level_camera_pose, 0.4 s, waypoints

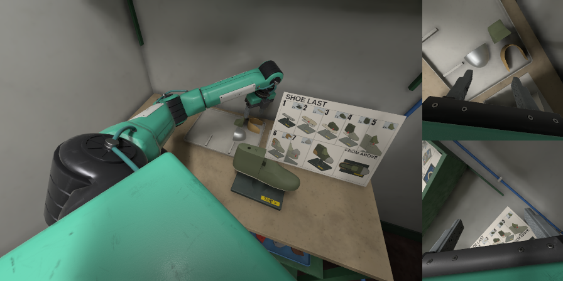R 570 310 118, 40 -7 91, 71 66 -26, 110. L 191 533 624, -7 98 16, 92 0 39, 70. Base. Head 47 49. Camera 690, 0 76 65, 100 0 0
R643578280540493591571566474110 L548633406493598516592500539070 B500500500 E500500

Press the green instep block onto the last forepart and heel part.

R643577280 L548638418480597517565500576070
